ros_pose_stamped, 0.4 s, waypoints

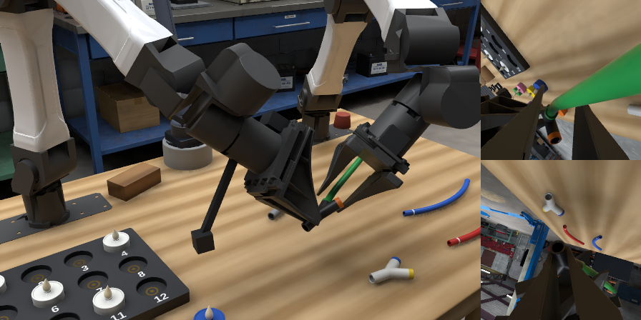R 416 -57 92, 38 72 -58, -88 10 -46, 13. L 390 12 86, -14 -70 -70, 72 42 -56, 33. Camera 795 -439 421, -74 53 -42, 58 81 0
right_pose: {position: {x: 0.4160, y: -0.0572, z: 0.0917}, orientation: {x: -0.661, y: 0.594, z: 0.111, w: 0.445}}
right_gripper: {position: 0.0130}
left_pose: {position: {x: 0.3899, y: 0.0121, z: 0.0863}, orientation: {x: 0.388, y: 0.837, z: -0.375, w: 0.091}}
left_gripper: {position: 0.0332}

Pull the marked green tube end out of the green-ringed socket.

right_pose: {position: {x: 0.4157, y: -0.0574, z: 0.0914}, orientation: {x: -0.661, y: 0.594, z: 0.112, w: 0.445}}
right_gripper: {position: 0.0030}
left_pose: {position: {x: 0.3891, y: 0.0110, z: 0.0859}, orientation: {x: 0.388, y: 0.837, z: -0.375, w: 0.091}}
left_gripper: {position: 0.0242}
